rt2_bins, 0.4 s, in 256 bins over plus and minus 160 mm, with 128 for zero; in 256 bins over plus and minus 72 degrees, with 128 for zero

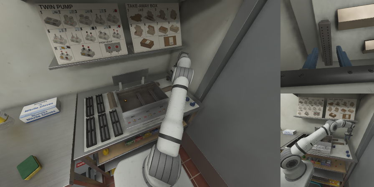R 650 -476 997, 17 1 -98, -5 100 0, 44. Base. Camera 1 121 1542, 68 -25 -68, -35 -94 0

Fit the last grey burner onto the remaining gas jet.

0 132 126 107 128 128 128 154 128 128 128
